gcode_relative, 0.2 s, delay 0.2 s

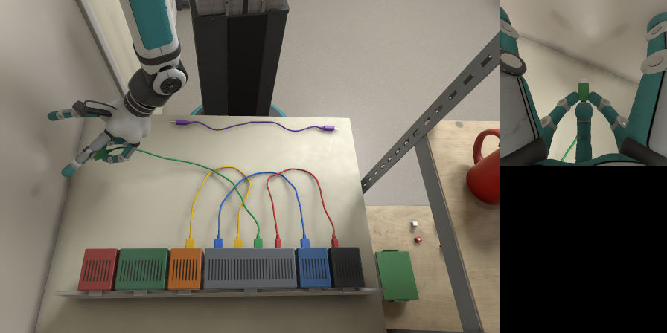R 374 -390 98, 17 -67 -72, -72 42 -56, 91, tips 0 -124 123, 112 -36 129, 10 10 145, 13 -17 93, -13 -6 146. Base. Camera 768 -174 756, -41 13 -90, 19 98 6

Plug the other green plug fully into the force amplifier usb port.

G91 G1 X19.7 Y16.7 Z-0.5 A0.0 B0.3 C7.8 S75.7
